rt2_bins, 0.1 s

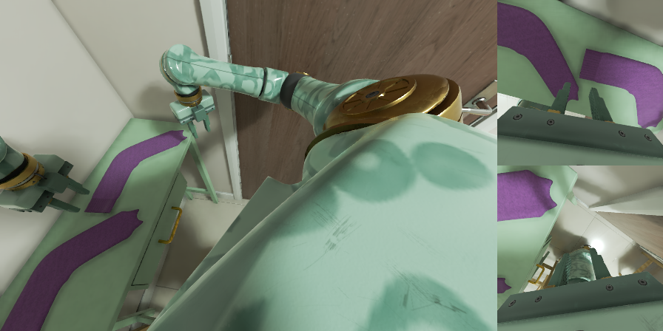R 480 -296 917, -1 0 -100, -28 -96 0, 36. L 556 62 929, -1 0 -100, 56 -83 0, 36. Base. Camera 113 -57 1346, 32 -44 -84, -81 -59 0

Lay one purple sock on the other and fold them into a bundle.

0 145 136 129 127 129 124 170 128 128 128 128 128 128 172 128 128 128
